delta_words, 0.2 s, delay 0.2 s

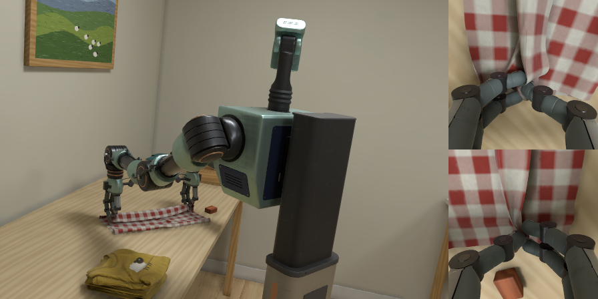R -81 605 1748, 0 100 0, -62 0 78, 0, tips 0 -6 142, 12 6 145, -12 6 144. L -358 605 1529, 0 100 0, 62 0 -79, 0, tips 0 6 143, 12 -5 144, -12 -7 144. Base. Camera 646, 2 19 98, 99 -12 0

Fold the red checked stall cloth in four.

R right 6 up 11 near 7 tipaway 1t500518489i500485493m500485493 L right 6 up 11 near 7 tipaway 1 ccw 1 tipleft 1 open 1t500482489i500514493m500514494 B500500500
